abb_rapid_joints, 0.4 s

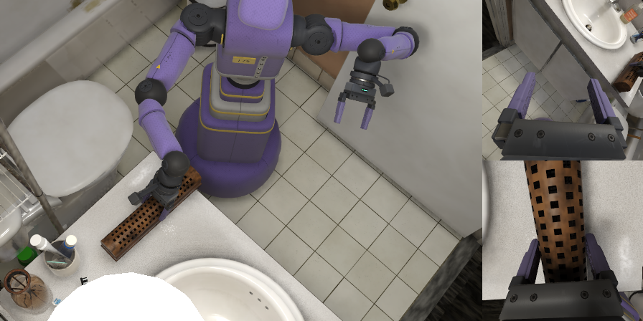R joints 93 32 -68 62 -128 92 67, 547 -244 67, 34 -28 -90, -67 -74 -2, 56. L joints 43 91 14 135 90 -75 -121, 353 234 252, 83 -17 -53, 0 -95 30, 68. Torso joints 221. Camera 1037 -174 1589, -38 9 -92, -2 99 11
T_ROB_R: MoveAbsJ [93.3,32.4,-68.3,62.3,-127.9,91.8,66.6], vmax, fine, tool0;
T_ROB_R: g_MoveTo 55.8;
T_ROB_L: MoveAbsJ [43.1,90.7,13.7,134.9,90.0,-75.2,-120.9], vmax, fine, tool0;
T_ROB_L: g_MoveTo 68.0;
Set_torso [221.4];

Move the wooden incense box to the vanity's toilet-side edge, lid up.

T_ROB_R: MoveAbsJ [92.6,36.7,-67.7,66.1,-126.9,92.0,65.2], vmax, fine, tool0;
T_ROB_R: g_MoveTo 45.9;
T_ROB_L: MoveAbsJ [43.1,90.7,13.7,134.9,89.9,-75.3,-120.8], vmax, fine, tool0;
